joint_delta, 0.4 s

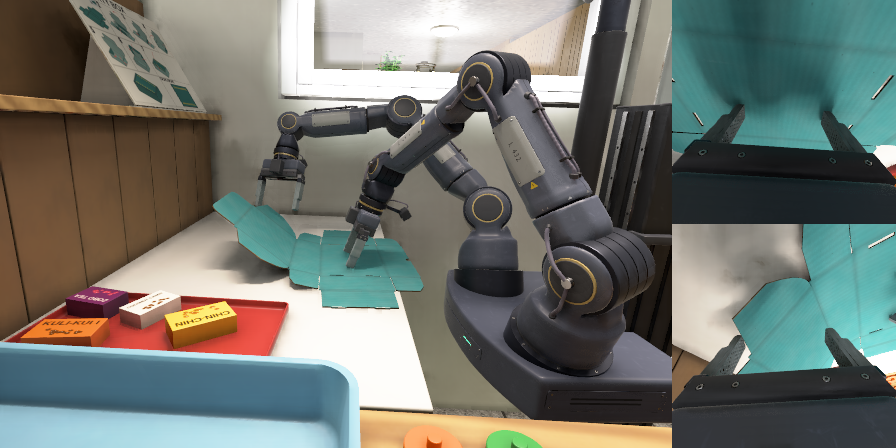R joints 21 38 18 58 -7 77 -73, 596 -296 114, 14 38 -91, -91 40 3, 105. L joints -62 53 -10 89 -28 47 74, 400 -170 17, 35 0 -94, -1 100 0, 100. Torso joints 399. Base. Camera 462 725 323, -3 -97 -25, -100 2 3

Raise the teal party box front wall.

R494477500510500526507499 L503512498502500487504501 T499 B500500500
